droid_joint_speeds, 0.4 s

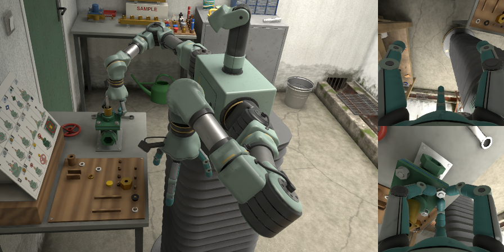R joints 91 80 -107 123 -126 92 24, 350 -404 113, 0 0 -100, -99 12 0, 22, tips 0 -19 132, 16 9 132, -16 9 133. L joints 120 68 -81 137 -105 134 -36, 278 298 366, 0 0 -100, 50 -87 0, 142, tips 0 82 147, 71 -41 147, -71 -41 147. Torso joints 409. Base. Camera 487 890 967, -29 -77 -57, -95 29 9

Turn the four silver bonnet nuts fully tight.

[0.00, 0.00, 0.00, 0.00, 0.00, 0.00, 0.00, 0.91, 0.000, 0.013, 0.000, -0.010, -0.005, 0.000, 0.010, -0.005, 0.000, 0.00, 0.00, 0.00, 0.00, 0.00, 0.00, 0.00, 0.00, 0.000, 0.000, 0.000, 0.000, 0.000, 0.000, 0.000, 0.000, 0.000, 0.000, 0.000, 0.000, 0.000]
